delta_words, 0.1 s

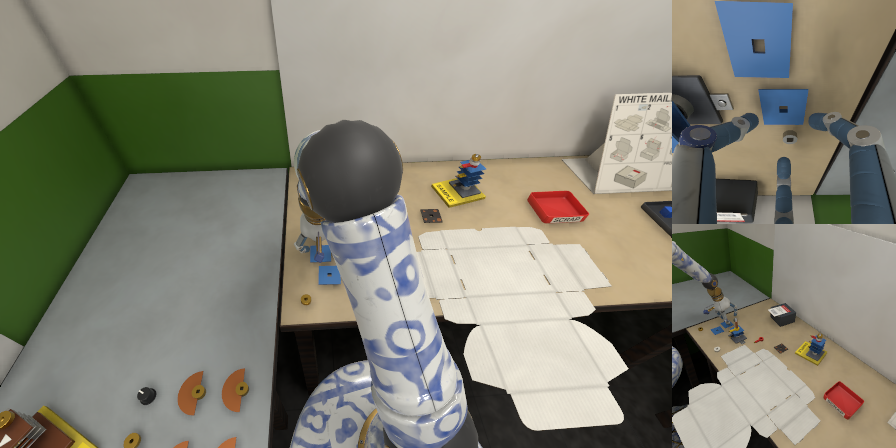R -43 646 541, -2 96 29, -89 -14 44, 65, tips 0 -41 147, 35 20 147, -35 20 147. Base. Head -15 47. Camera 690, 0 73 68, 100 0 0

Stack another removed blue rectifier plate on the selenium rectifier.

R right 1 down 3 open 1t500500500i500500500m500500500
